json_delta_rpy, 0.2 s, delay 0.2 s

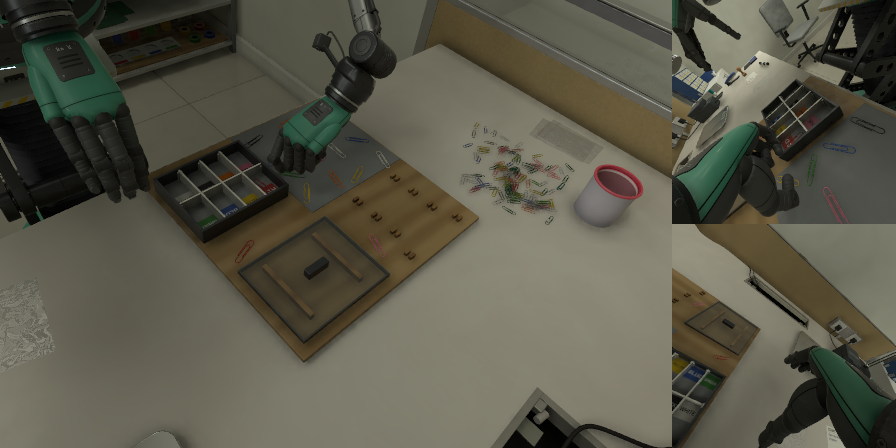R 430 9 207, 0 0 -100, 100 0 0, 96, tips 15 -12 123, 21 106 124, 4 106 125, -13 107 122, -28 104 102. L 438 287 52, 0 -4 -100, 5 100 -4, 17, tips 17 -24 107, 17 -69 108, 7 -44 69, -10 -41 61, -22 -40 55. Camera 892 -104 609, -43 49 -75, 64 76 13

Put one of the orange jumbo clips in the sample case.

{"left": {"position": {"x": 6.1, "y": 16.0, "z": -13.9}, "rotation": {"roll": -0.1, "pitch": -0.1, "yaw": -1.9}, "grip": 0.17, "ring": {"ring_x": 0.1, "ring_y": 0.4, "ring_z": 1.0}, "little": {"little_x": 0.1, "little_y": 0.7, "little_z": 1.2}}}
